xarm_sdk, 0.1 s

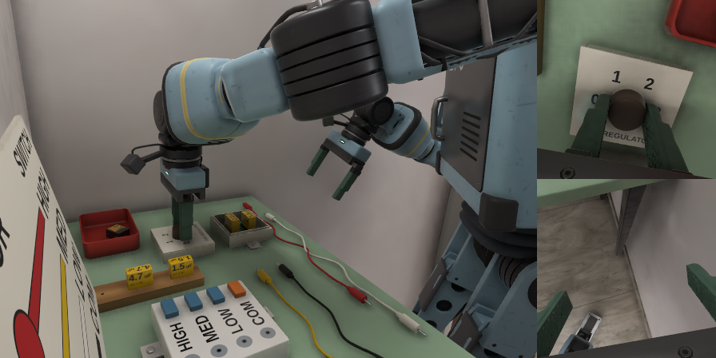R 311 -127 57, 45 12 -89, 60 -78 19, 110. L 544 172 36, 1 1 -100, 67 -75 0, 32. Base. Camera 284 711 323, 19 -93 -31, -98 -21 5
right.set_servo_cartesian([310.8, -127.0, 57.1, 167.6, -24.9, 43.0])
right.set_gripper_position(850)
left.set_servo_cartesian([544.2, 172.2, 35.7, 179.9, -0.6, 41.7])
left.set_gripper_position(246)
base.move(0.0, 0.0, 0.0)

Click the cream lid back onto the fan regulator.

right.set_servo_cartesian([310.7, -126.9, 57.0, 167.6, -24.9, 43.0])
left.set_servo_cartesian([544.8, 172.0, 55.6, 179.8, -0.6, 41.8])
left.set_gripper_position(0)
base.move(-0.2, -0.1, 0.0)
